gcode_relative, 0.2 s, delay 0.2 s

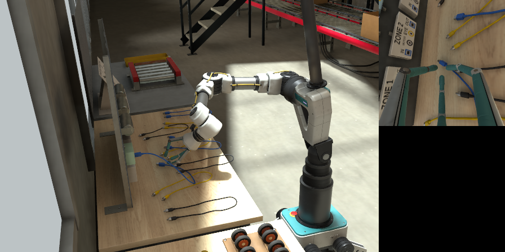R 736 -56 54, 59 -45 -67, -53 40 -74, 26, tips 0 -20 200, 17 10 199, -17 9 199. Base. Camera 963 1562 986, -18 -88 -43, -97 23 -7

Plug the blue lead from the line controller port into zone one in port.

G91 G1 X13.9 Y-15.4 Z-10.0 A0.0 B0.0 C3.9 S26.2
